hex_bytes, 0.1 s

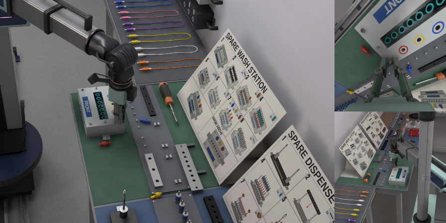R -54 1076 1173, 0 100 0, 32 0 95, 15. Base. Camera 1137, 6 66 75, 100 -9 0

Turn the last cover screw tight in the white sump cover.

800800800800800800C36800800800
